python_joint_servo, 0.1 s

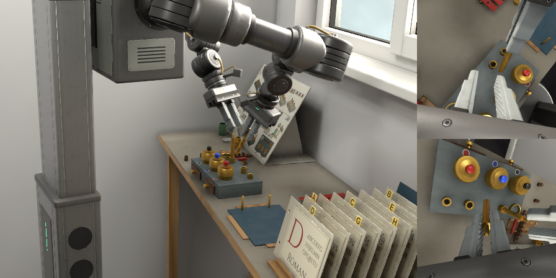R joints 71 17 -94 98 -60 -4 -36, 429 2 170, -16 43 -89, -32 83 46, 11. L joints 80 36 -116 120 -26 -26 -95, 434 83 182, 20 -55 -81, -94 -34 0, 24. Torso joints 896. Base. Camera -502 -1456 701, 46 84 -30, 88 -47 3
right.servo_j([1.239, 0.305, -1.633, 1.708, -1.045, -0.068, -0.627])
right.gripper.move(0.011)
left.servo_j([1.388, 0.622, -2.030, 2.098, -0.456, -0.446, -1.662])
left.gripper.move(0.024)
torso.move(0.896)
base.move(0.000, 0.000, 0.000)

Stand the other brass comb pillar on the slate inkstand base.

right.servo_j([1.322, 0.121, -1.710, 1.652, -1.217, -0.168, -0.459])
right.gripper.move(0.007)
left.servo_j([1.479, 0.583, -2.062, 1.986, -0.639, -0.315, -1.575])
